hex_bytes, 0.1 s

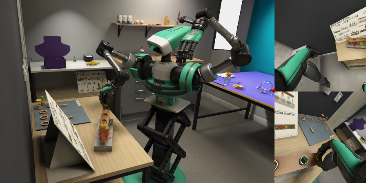R -163 514 1242, 0 100 0, -86 0 51, 16, tips 9 30 124, 23 60 125, 6 63 124, -10 41 58, -21 41 52. L 230 171 1003, 0 100 0, 64 0 77, 96, tips 15 12 123, 21 -106 124, 4 -106 125, -13 -107 122, -28 -104 102. Base. Camera 656, 2 32 95, 100 -5 0

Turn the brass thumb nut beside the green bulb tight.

8008008008008028C1FB7800800800800800800800800800800800800800800800800800800800800800000800800800800800800800800800800800800800800800800800800
